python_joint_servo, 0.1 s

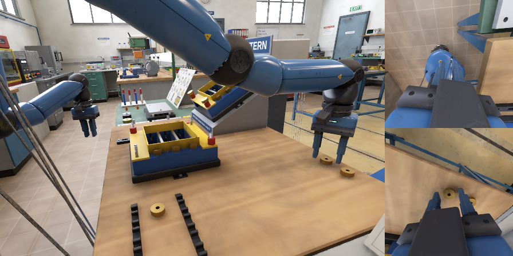R joints 35 48 40 0 -88 -32, 578 -566 27, 0 0 -100, -5 -100 0, 46. L joints 19 -13 122 0 -109 21, 335 300 -1, 1 0 -100, 64 -77 1, 22. Torso joints 670. Base. Camera -64 -588 313, 74 58 -34, 60 -80 -4
right.servo_j([0.615, 0.835, 0.703, 0.002, -1.541, -0.563])
right.gripper.move(0.046)
left.servo_j([0.323, -0.227, 2.133, 0.006, -1.897, 0.375])
left.gripper.move(0.022)
torso.move(0.670)
base.move(0.000, 0.000, 0.000)

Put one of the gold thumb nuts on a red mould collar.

right.servo_j([0.614, 0.839, 0.669, 0.002, -1.509, -0.563])
